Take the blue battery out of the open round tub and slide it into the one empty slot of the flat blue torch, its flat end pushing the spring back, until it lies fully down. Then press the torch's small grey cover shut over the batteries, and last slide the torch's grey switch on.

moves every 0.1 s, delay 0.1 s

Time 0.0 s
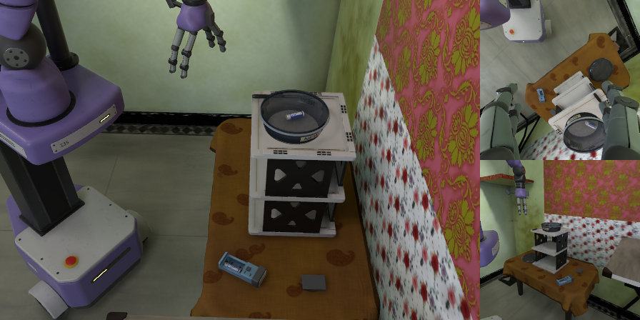C545 R476660499500600500562500579126t518426647i518574647m482574647r482426647e409550483

hold
R505501499500506500500t500506500i500494500m500494500r500506500
R514503498500515500500t500512500i500489500m500489500r500511500
R519504497500520500500t500511500i500489500m500489500r500511500
R520505497500521500500t500509499i500490499m500490499r500510499
R520504496500521500500t500506500i500489500m500489500r500511500
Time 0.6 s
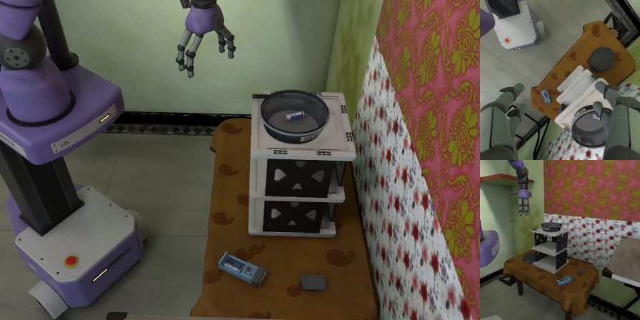C545 R484661498500600500581500559105t518439647i518561647m482561647r482439647e415553485

R520504496500521500500t500505500i500489500m500489500r500511500
R520504497500521499500t500505500i500488500m500488500r500512500
R520504497500521499500t500507500i500489500m500489500r500511500
R520504496500521500500t500508500i500489500m500489500r500511500
R519505497500521500500t500508500i500488500m500488500r500512500
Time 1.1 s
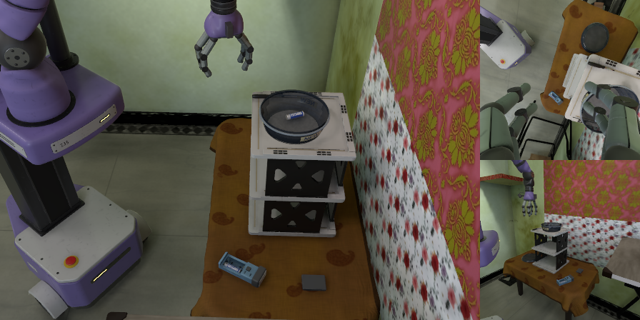C545 R495664496500600500598500522078t518449647i518544647m482544647r482456647e425558488

R519505497500521500500t500509500i500488500m500488500r500512500
R520504497500521500500t500509500i500488500m500488500r500512500
R520504496500521499500t500509500i500488500m500488500r500512500
R520504497500521499500t500511500i500488500m500488500r500512500
R520504497500521500500t500512500i500489500m500489500r500511500
